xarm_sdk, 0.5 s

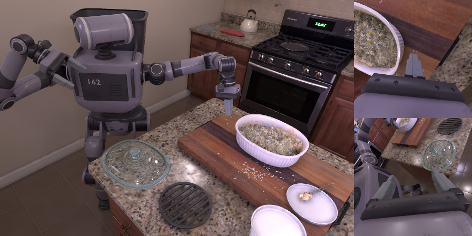R 334 -48 291, 3 81 -58, 95 -21 -25, 94. L 323 579 139, 25 15 -96, -62 -74 -28, 0. Camera 1197 304 707, -82 5 -57, 2 100 4
right.set_servo_cartesian([333.7, -47.9, 291.3, -156.8, -50.9, 59.0])
right.set_gripper_position(850)
left.set_servo_cartesian([323.1, 579.4, 138.7, -163.8, -5.5, -41.5])
left.set_gripper_position(0)

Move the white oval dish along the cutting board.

right.set_servo_cartesian([333.7, -47.9, 291.5, -156.8, -50.9, 59.0])
left.set_servo_cartesian([325.8, 632.1, 132.9, -157.7, -5.5, -49.0])
left.set_gripper_position(294)
